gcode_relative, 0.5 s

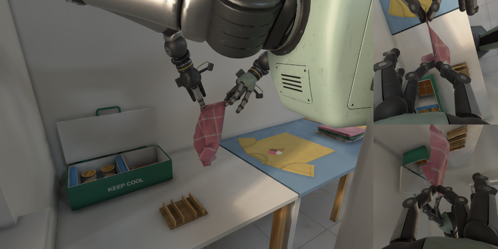R 488 98 362, -6 74 -67, -100 -4 5, 0, tips 0 -6 146, 23 79 145, 0 8 148, -23 84 142. L 463 210 372, 12 -41 -90, -99 6 -16, 0, tips 0 8 146, 23 -78 145, 0 -6 148, -23 -77 145. Base. Camera -312 401 573, 93 -15 -34, -17 -98 -3

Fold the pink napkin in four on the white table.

T1 G91 G1 X5.5 Y-9.2 Z32.3 A-28.8 B-1.9 C-1.5 S0.0
T1 M100 (ring) 0.0 -3.6 1.5
T2 G91 G1 X3.1 Y-21.9 Z-30.1 A-19.2 B-3.3 C3.5 S0.0
